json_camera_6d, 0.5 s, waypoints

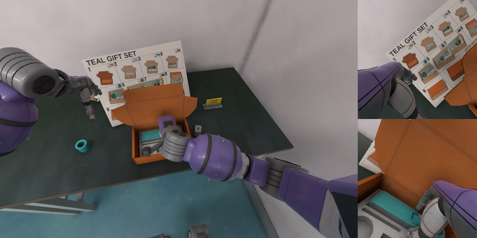R -62 57 592, -9 40 91, -20 -90 38, 28, tips 14 17 124, 15 75 125, 6 45 63, -10 43 56. L -288 -52 476, 0 60 80, 20 79 -58, 96, tips 15 12 123, 21 -106 124, 4 -106 125, -13 -107 122. Base. Head -11 53. Camera 558, 0 -60 -80
{"right": {"position": [-0.062, 0.057, 0.592], "rotation": [-0.976, 0.145, -0.161, -0.197, -0.905, 0.378], "gripper": 0.028, "thumb": [0.014, 0.017, 0.124], "index": [0.015, 0.075, 0.125], "middle": [0.006, 0.045, 0.063], "ring": [-0.010, 0.043, 0.056]}, "left": {"position": [-0.288, -0.052, 0.476], "rotation": [0.980, -0.159, 0.118, 0.199, 0.787, -0.584], "gripper": 0.096, "thumb": [0.015, 0.012, 0.123], "index": [0.021, -0.106, 0.124], "middle": [0.004, -0.106, 0.125], "ring": [-0.013, -0.107, 0.122]}, "base": [0.000, 0.000, 0.000], "head": [-0.200, 0.932]}

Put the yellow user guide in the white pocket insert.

{"right": {"position": [-0.061, 0.037, 0.558], "rotation": [-0.976, 0.145, -0.161, -0.197, -0.904, 0.378], "gripper": 0.028, "thumb": [0.015, 0.017, 0.124], "index": [0.015, 0.076, 0.125], "middle": [0.006, 0.044, 0.073], "ring": [-0.010, 0.040, 0.066]}, "left": {"position": [-0.288, -0.052, 0.476], "rotation": [0.980, -0.160, 0.119, 0.199, 0.787, -0.584], "gripper": 0.096, "thumb": [0.015, 0.012, 0.123], "index": [0.021, -0.106, 0.124], "middle": [0.004, -0.106, 0.125], "ring": [-0.013, -0.107, 0.122]}, "base": [0.000, 0.000, 0.000], "head": [-0.200, 0.930]}
